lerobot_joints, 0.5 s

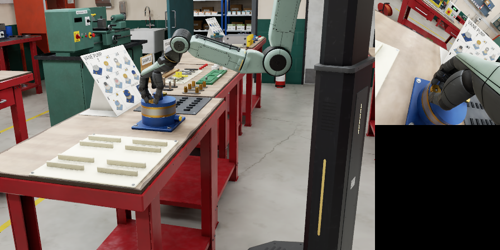R joints -33 0 109 -21 -75 32, 528 222 117, 5 -1 -100, 100 0 5, 17, tips 23 38 148, 32 75 149, 8 74 150, -13 52 68. Torso joints 813. Base. Camera -506 1352 490, 58 -76 -30, -80 -60 -2
{"j1.pos": -33.0, "j2.pos": 0.2, "j3.pos": 108.7, "j4.pos": -21.4, "j5.pos": -75.1, "j6.pos": 31.9, "grip.pos": 15, "thumb_x.pos": 22.9, "thumb_y.pos": 37.8, "thumb_z.pos": 148.0, "index_x.pos": 31.7, "index_y.pos": 74.9, "index_z.pos": 149.3, "middle_x.pos": 7.6, "middle_y.pos": 73.8, "middle_z.pos": 149.5, "ring_x.pos": -13.4, "ring_y.pos": 51.5, "ring_z.pos": 67.9, "t1.pos": 813.4, "forward.pos": 0.0, "left.pos": 0.0, "turn_left.pos": 0.0}

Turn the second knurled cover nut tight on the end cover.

{"j1.pos": -33.2, "j2.pos": 0.2, "j3.pos": 108.6, "j4.pos": -21.6, "j5.pos": -74.9, "j6.pos": 32.4, "grip.pos": 34, "thumb_x.pos": 19.9, "thumb_y.pos": 27.8, "thumb_z.pos": 149.0, "index_x.pos": 30.6, "index_y.pos": 84.6, "index_z.pos": 150.2, "middle_x.pos": 8.6, "middle_y.pos": 85.4, "middle_z.pos": 149.5, "ring_x.pos": -13.3, "ring_y.pos": 49.1, "ring_z.pos": 77.3, "t1.pos": 813.3, "forward.pos": -0.1, "left.pos": 0.0, "turn_left.pos": 0.0}
